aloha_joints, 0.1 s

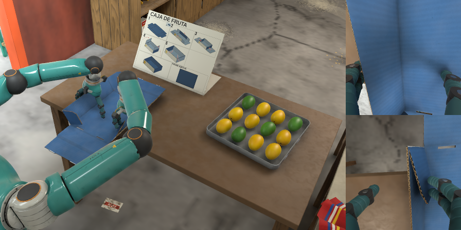R joints 125 54 -78 75 100 -94 -41, 614 -144 857, -1 1 -100, 0 100 1, 85, tips 0 -51 145, 12 50 147, -12 52 146. L joints 124 33 -74 50 -98 102 -53, 661 100 834, 2 22 -98, -9 -97 -22, 126, tips 0 75 145, 12 -74 147, -12 -74 147. Torso joints 309. Base. Camera -225 -820 1839, 66 38 -64, 53 -85 5
[2.162, 0.569, -1.287, 0.866, -1.717, 1.787, -0.919, 1.00, 0.000, 0.075, 0.145, 0.012, -0.074, 0.147, -0.012, -0.074, 0.147, 2.180, 0.946, -1.366, 1.303, 1.747, -1.633, -0.719, 0.68, 0.000, -0.051, 0.145, 0.012, 0.050, 0.147, -0.012, 0.052, 0.146, 0.309, 0.000, 0.000, 0.000]

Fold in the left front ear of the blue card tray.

[2.160, 0.534, -1.314, 0.837, -1.736, 1.792, -0.916, 1.00, 0.000, 0.080, 0.143, 0.012, -0.074, 0.147, -0.012, -0.074, 0.147, 2.205, 0.874, -1.392, 1.132, 1.752, -1.633, -0.815, 0.67, 0.000, -0.052, 0.145, 0.012, 0.050, 0.147, -0.012, 0.050, 0.147, 0.308, 0.000, 0.000, 0.000]
